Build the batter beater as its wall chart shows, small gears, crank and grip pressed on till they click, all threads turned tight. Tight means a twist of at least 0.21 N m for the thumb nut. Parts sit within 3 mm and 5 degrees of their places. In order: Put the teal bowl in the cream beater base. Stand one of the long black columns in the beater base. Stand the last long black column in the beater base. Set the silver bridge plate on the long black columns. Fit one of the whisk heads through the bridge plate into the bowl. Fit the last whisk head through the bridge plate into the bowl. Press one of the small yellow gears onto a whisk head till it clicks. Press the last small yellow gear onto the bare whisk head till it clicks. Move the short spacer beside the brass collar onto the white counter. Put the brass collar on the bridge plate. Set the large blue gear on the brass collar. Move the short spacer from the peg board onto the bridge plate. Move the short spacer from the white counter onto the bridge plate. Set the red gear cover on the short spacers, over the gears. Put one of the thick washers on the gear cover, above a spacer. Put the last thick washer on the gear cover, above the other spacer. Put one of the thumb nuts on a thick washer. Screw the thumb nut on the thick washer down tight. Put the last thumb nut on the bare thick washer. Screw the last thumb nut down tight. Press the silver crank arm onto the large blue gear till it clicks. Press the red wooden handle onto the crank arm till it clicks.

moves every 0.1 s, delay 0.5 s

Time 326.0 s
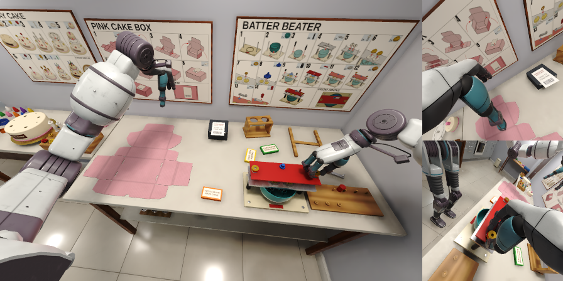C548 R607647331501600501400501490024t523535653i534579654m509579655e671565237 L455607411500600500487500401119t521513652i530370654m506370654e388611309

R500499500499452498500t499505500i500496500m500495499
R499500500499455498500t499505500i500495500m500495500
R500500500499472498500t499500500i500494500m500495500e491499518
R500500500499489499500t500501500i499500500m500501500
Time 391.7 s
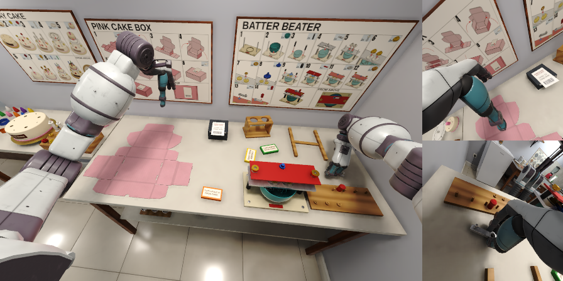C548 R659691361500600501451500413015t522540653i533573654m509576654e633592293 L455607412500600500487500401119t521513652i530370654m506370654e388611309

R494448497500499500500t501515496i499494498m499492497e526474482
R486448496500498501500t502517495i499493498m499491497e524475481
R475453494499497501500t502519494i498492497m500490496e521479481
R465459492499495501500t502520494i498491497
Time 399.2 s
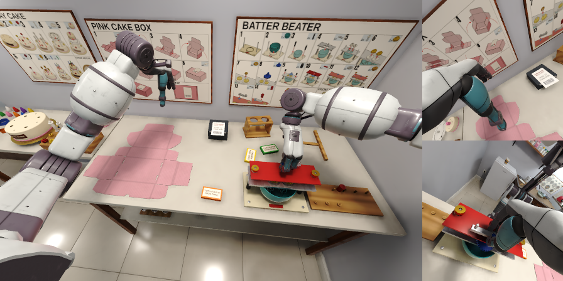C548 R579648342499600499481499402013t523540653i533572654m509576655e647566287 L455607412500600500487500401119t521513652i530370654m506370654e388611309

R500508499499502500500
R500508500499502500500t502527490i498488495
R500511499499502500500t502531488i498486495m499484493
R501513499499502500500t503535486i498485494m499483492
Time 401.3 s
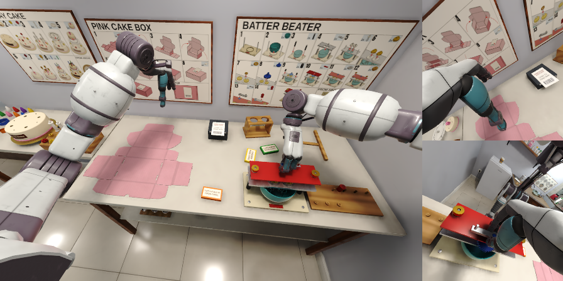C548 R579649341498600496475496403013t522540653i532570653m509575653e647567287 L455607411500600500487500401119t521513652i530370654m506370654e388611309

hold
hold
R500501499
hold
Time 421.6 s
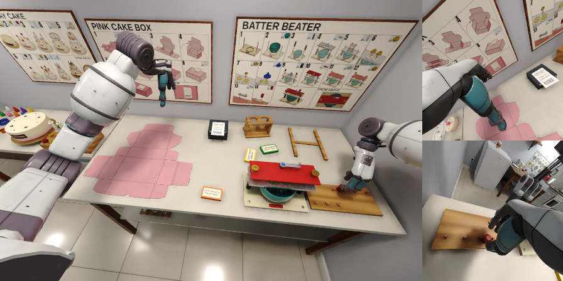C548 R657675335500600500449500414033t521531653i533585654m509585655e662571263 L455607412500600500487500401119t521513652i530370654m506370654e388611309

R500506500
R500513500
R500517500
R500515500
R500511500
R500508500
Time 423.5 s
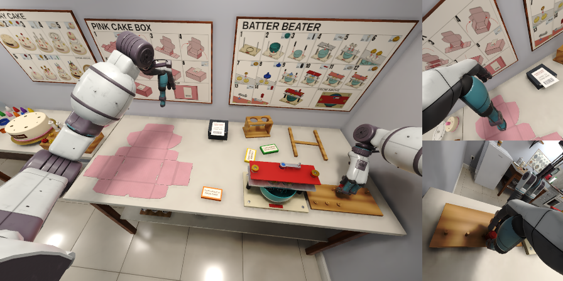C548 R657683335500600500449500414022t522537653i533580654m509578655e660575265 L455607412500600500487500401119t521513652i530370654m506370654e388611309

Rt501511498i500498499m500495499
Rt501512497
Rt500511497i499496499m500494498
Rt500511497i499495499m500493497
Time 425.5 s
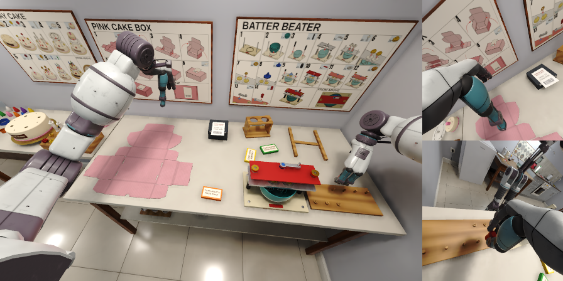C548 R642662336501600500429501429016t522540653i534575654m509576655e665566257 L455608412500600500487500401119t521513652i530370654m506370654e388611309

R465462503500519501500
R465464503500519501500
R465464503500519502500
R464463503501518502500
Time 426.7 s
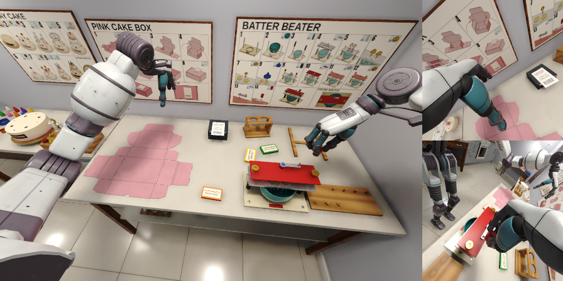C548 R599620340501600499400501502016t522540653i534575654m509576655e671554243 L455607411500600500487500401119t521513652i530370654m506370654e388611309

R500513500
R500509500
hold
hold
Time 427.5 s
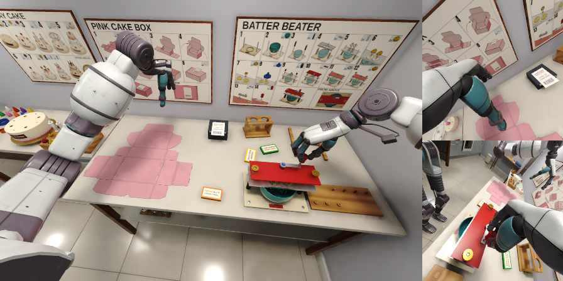C548 R594633340500600500401500511016t522540653i534575654m509576655e670558244 L455607411500600500487500401119t521513652i530370654m506370654e388611309

hold
R500504499500501501500
R500508498500501502500
R501510498
R501508500
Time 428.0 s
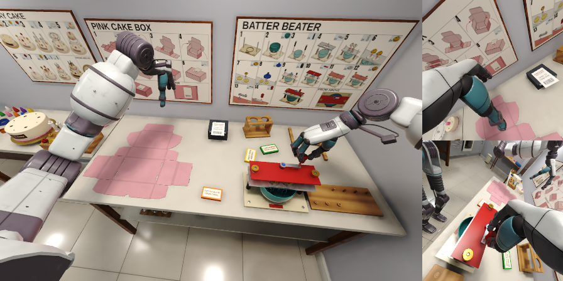C548 R594633340500600500401500511016t522540653i534575654m509576654e670558244 L455607411500600500487500401119t521513652i530370654m506370654e388611309

R501507500
R500506500
hold
hold
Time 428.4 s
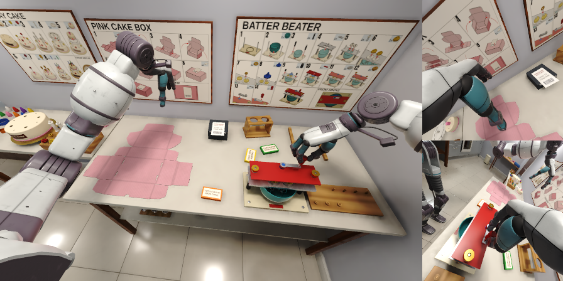C548 R594635339499600500401499511016t522539653i534575654m509576654e670559243 L455607411500600500487500401119t521513652i530370654m506370654e388611309

hold
R500503500t502524492i498488496m499486494
R500506500t503531488i497485494m499483492e499498502
R500508500t503532488i497485494
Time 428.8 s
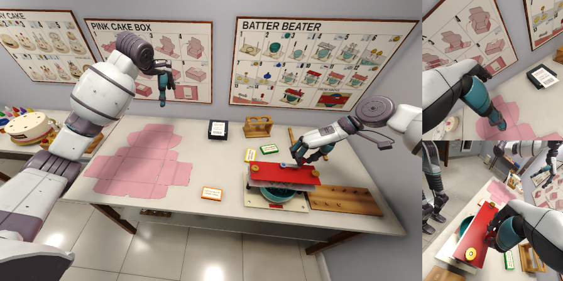C548 R594638339499600500401499511016t522539653i534575654m509576654e670559243 L455607411500600500487500401119t521513652i530370654m506370654e388611309

R500506501t503533487i497484494m499482492
R500509499
R500507500
R499508500
R499508500
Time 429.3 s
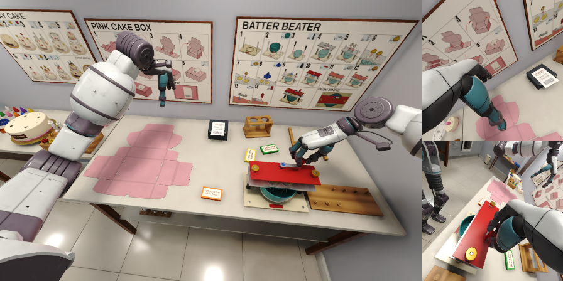C548 R594639340499600500401499511015t522540653i534574654m508576654e670559244 L455607412500600500487500401119t521513652i530370654m506370654e388611309

R499508500
hold
Rt503534486i497486495m500485493
hold
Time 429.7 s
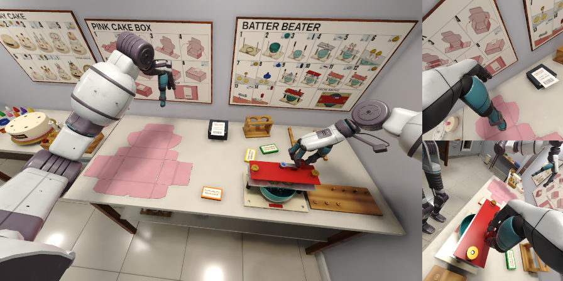C548 R594641340498600500401498512014t522539653i534573654m508574654e670560245 L455607412500600500487500401119t521513652i530370654m506370654e388611310

hold
R498503500
R498499500
R499497500
R499496500
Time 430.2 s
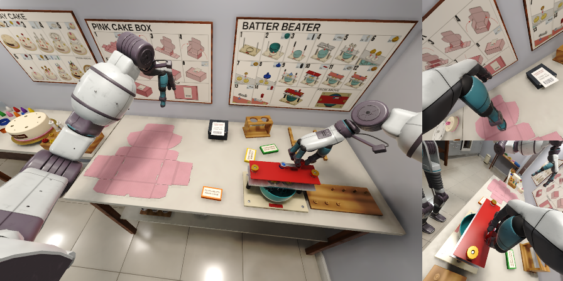C548 R594642340499600500401498512014t522539653i533573654m508574654e670560245 L455608412500600500487500401119t521513652i530370654m506370654e388611310

hold
R500498500
hold
hold
hold
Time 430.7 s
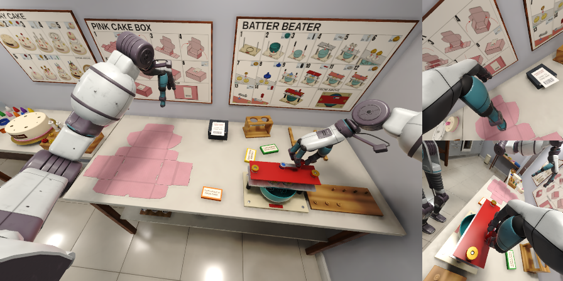C548 R594641340499600500401499511014t522540653i533574654m508575654e670560244 L455607412500600500487500401119t521513652i530370654m506370654e388611309

hold
hold
R500501500
R500502500t502525491i498488495m500487494
Rt501509498i499496499m500495499
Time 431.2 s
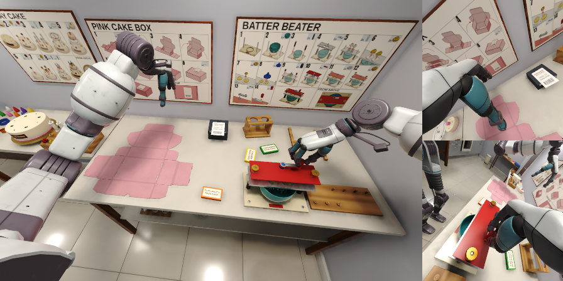C548 R594640340499600500401499511014t522540653i533574654m508575654e670560244 L455607412500600500487500401119t521513652i530370654m506370654e388611309

Rt500499500i500501500m500501500
hold
Ri500501500
Rt500500499i500501500m500501500
Rt500498500i500503500m500503500
Rt500494500i500508500m500507500
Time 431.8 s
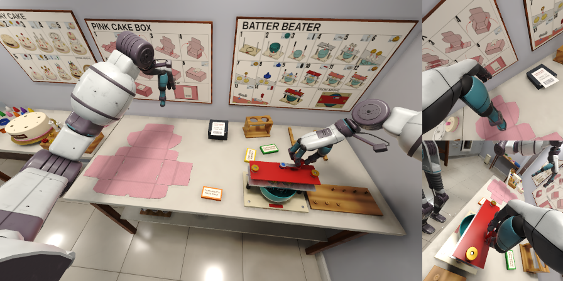C548 R594641340499600500401499511016t522539653i533575654m508576655e670560244 L455607412500600500487500401119t521513652i530370654m506370654e388611309

Rt500493500i500508500m501508499
Rt499496500i500505500m501505500
Rm501501500
hold
hold
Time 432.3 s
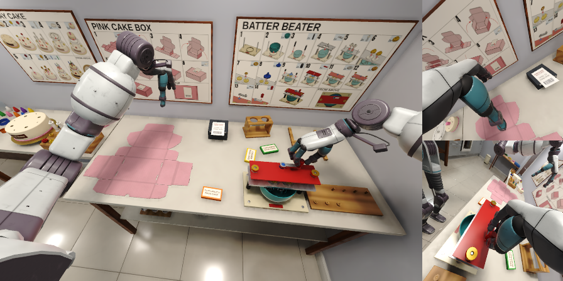C548 R594641340499600500401499511022t522536653i534578654m508579655e670560244 L455607412500600500487500401119t521513652i530370654m506370654e388611309

hold
Rt500503500i500497500m500497500
Rt500504500i500495500m500495500
Rt500504500
Rt500504500i500495500m500495500
Ri500495500m500495500
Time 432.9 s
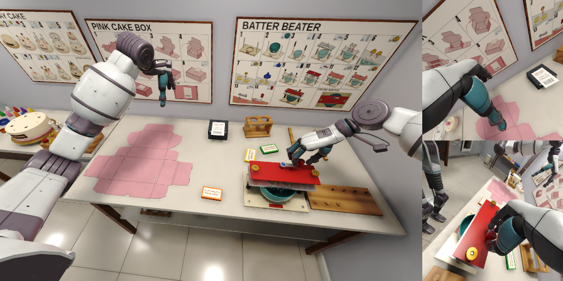C548 R594641340499600500401499511033t521531653i534585654m509585654e670560244 L455607412500600500487500401119t521513652i530370654m506370654e388611309

Rt500503500i500495500m500495500
Rt500498500i500495500m501500500
Ri500495500m500501500
Rt500506499i500497499m500496499
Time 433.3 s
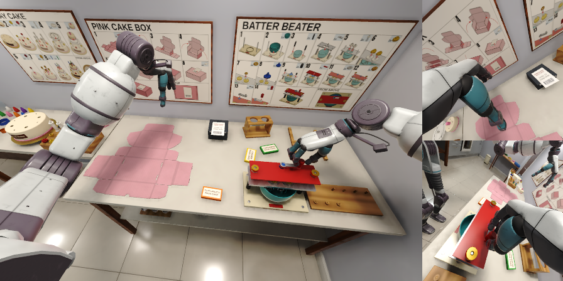C548 R594641340499600500401499511023t521536653i534579655m509579654e670560244 L455607412500600500487500401119t521513652i530370654m506370654e388611309

Rt502521495i498492497m499490496
Rt502523493i498491496m499489495
Rt502524492i498490496m499488495
R500502500t502525492i498489496m499487495
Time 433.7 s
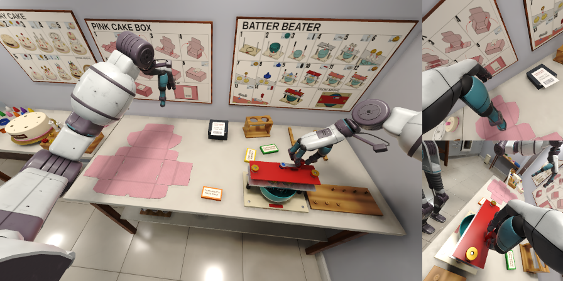C548 R594641340499600500401499511021t521534653i534574655m510577655e670560244 L455607412500600500487500401119t521513652i530370654m506370654e388611309

R500505500
R500507500t503526491i498488495m499486494
R500510500t503530489i498487495m499485493
R499511500t504534486i497486494m499483492
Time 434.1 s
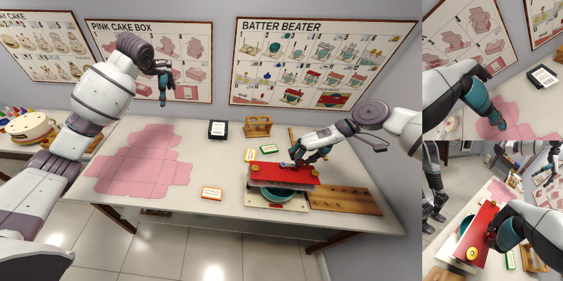C548 R594641340499600500401499511015t521538653i533572654m509576654e670560244 L455607412500600500487500401119t521513652i530370654m506370654e388611309

R499512500t504536485i497486494
R499513500
hold
hold
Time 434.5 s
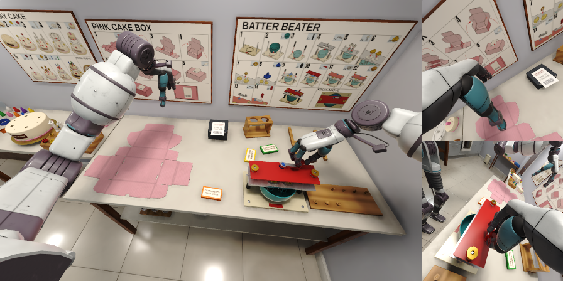C548 R594642341498600501401498512015t521538653i534571653m509575654e670560245 L455607412500600500487500401119t521513652i530370654m506370654e388611310

hold
hold
R500508500
R500505500
R499501500
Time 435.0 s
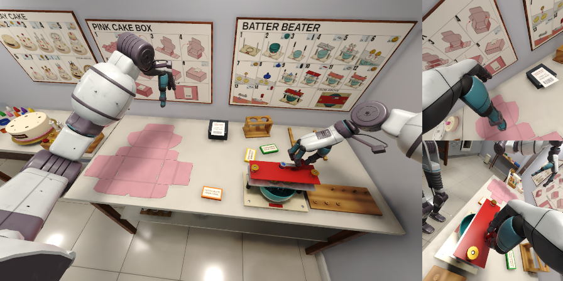C548 R594642341498600501401498512014t521538652i533570653m509574653e670561245 L455608412500600500487500401119t521513652i530370654m506370654e388611310

R499498500
R499496500
R500495500
R500496500
hold
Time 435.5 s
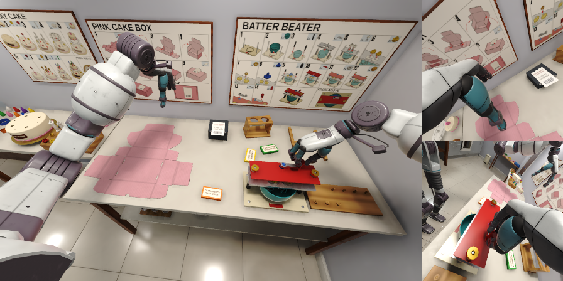C548 R594642340498600500401498512014t521538653i533570653m509574653e670560244 L455608412500600500487500401119t521513652i530370654m506370654e388611309

hold
hold
hold
hold
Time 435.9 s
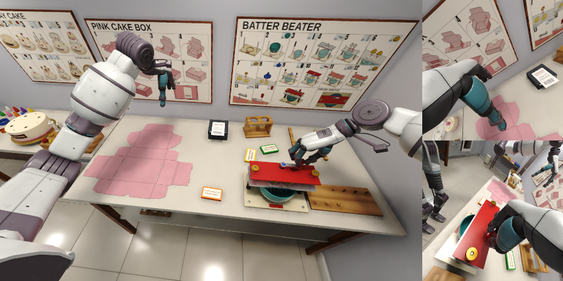C548 R594640340499600500401498511014t521538652i533571653m509575654e670560243 L455607412500600500487500401119t521513652i530370654m506370654e388611309

hold
R501502499500501500500
R500503499500502500500
R500503498
R500503499500501500500t503527491i498489496m499486494
Rt501509498i499496499m500495498
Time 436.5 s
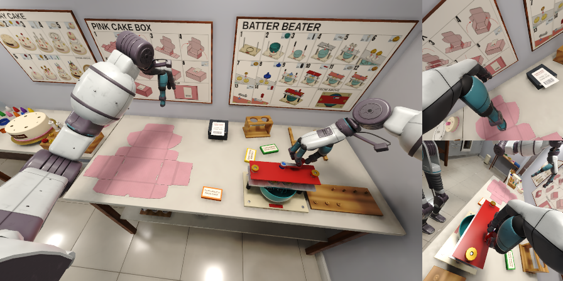C548 R594640340499600500401498511014t521539652i533571653m509575654e670560244 L455607412500600500487500401119t521513652i530370654m506370654e388611309

Rt500499500i500501500m500501500
hold
Ri500501500m500501500
Rt500500499i500501500
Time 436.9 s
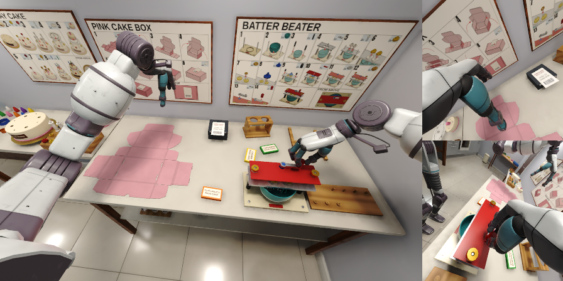C548 R594641340498600501401498514014t522538652i533571653m509575654e670560243 L455607412500600500487500401119t521513652i530370654m506370654e388611309

Rt500498500i500503500m500503500
Rt500494500i500509500m500507500
Rt500493501i500510501m500509500
Rt500497500m500505500
hold
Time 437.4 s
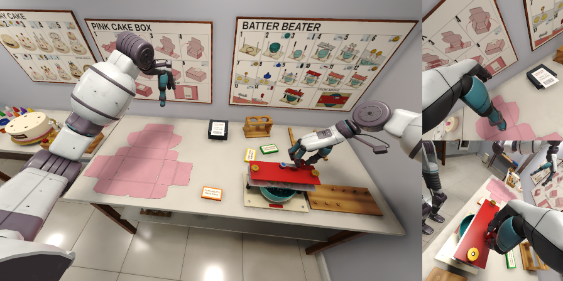C548 R594641339498600500401498514019t522536653i533574654m509577654e670560243 L455607412500600500487500401119t521513652i530370654m506370654e388611309

Rt500501500
hold
hold
R500491499
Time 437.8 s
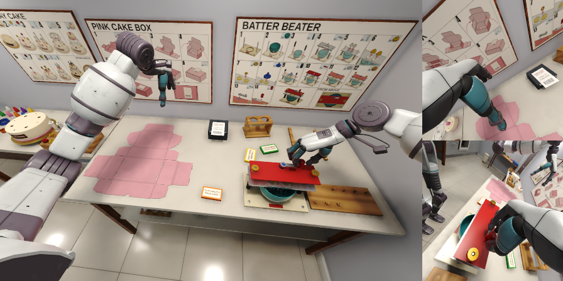C548 R594641340498600500401498514034t521530653i534583654m509585654e670560243 L455607412500600500487500401119t521513652i530370654m506370654e388611309

R501481499e502491497
R504473499
R510471499
R525473498
R540478496
R549482494
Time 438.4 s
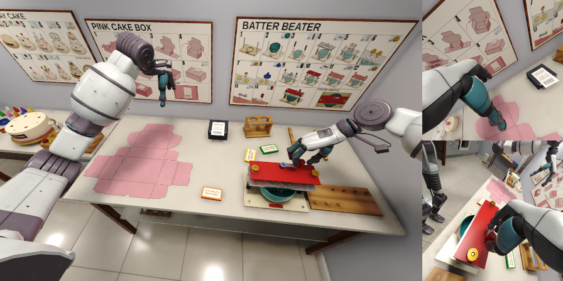C548 R594637339498600501401498514034t522531653i534584655m509585654e671559242 L455607412500600500487500401119t521513652i530370654m506370654e388611309

R551482494
R545485495
R535487497e502493489
R525491498
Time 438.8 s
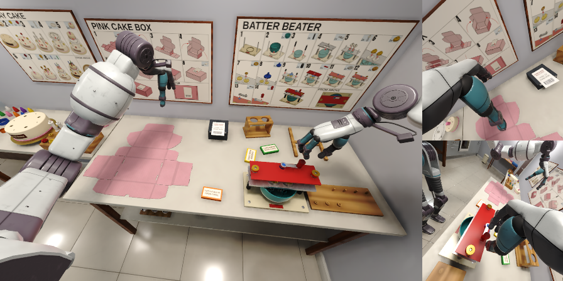C548 R604626338498600501401498514034t522531653i534584655m509585654e672555236 L455607412500600500487500401119t521513652i530370654m506370654e388611309

R518493499
R513497499
R509498499
hold
